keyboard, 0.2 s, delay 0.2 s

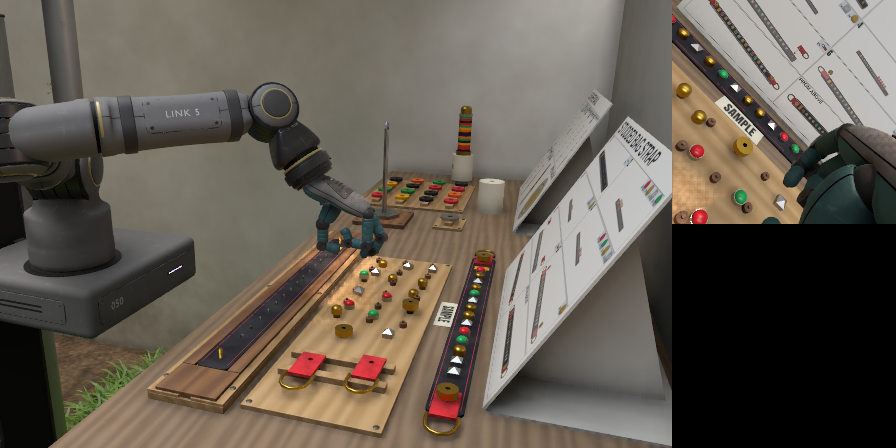R 21 271 758, 0 100 0, 94 0 -34, 16, tips 14 19 91, 14 60 92, 5 37 62. Base. Camera 1140, 0 28 96, 100 -1 0

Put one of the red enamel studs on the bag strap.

> d1 f21 w6
